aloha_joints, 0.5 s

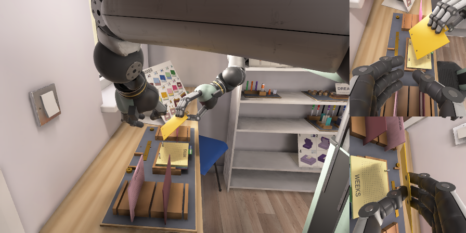R joints 41 50 -88 131 22 -51 68, 495 -29 181, 75 46 -47, 55 -5 83, 0, tips 0 -7 144, 23 6 146, 0 6 146, -23 5 147. L joints 74 48 -71 87 -69 25 130, 582 140 246, -1 -71 -71, -100 1 0, 13, tips 0 16 145, 23 -14 146, 0 -14 146, -23 -14 147. Torso joints 861. Base. Camera 473 642 455, 7 -92 -38, -100 -7 0
[1.290, 0.846, -1.234, 1.515, -1.202, 0.438, 2.270, 0.10, 0.000, 0.016, 0.145, 0.023, -0.014, 0.146, 0.000, -0.014, 0.146, -0.023, -0.014, 0.147, 0.712, 0.872, -1.537, 2.293, 0.376, -0.884, 1.183, 0.00, 0.000, -0.007, 0.144, 0.023, 0.006, 0.146, 0.000, 0.006, 0.146, -0.023, 0.005, 0.147, 0.861, 0.000, 0.000, 0.000]

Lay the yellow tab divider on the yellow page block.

[1.290, 0.845, -1.235, 1.512, -1.202, 0.438, 2.268, 0.10, 0.000, 0.016, 0.145, 0.023, -0.014, 0.146, 0.000, -0.014, 0.146, -0.023, -0.015, 0.147, 0.306, 0.544, -1.572, 1.990, 1.186, -0.441, 0.337, 0.00, 0.000, 0.021, 0.126, 0.023, -0.010, 0.138, 0.000, -0.009, 0.138, -0.023, -0.012, 0.137, 0.861, 0.000, 0.000, 0.000]
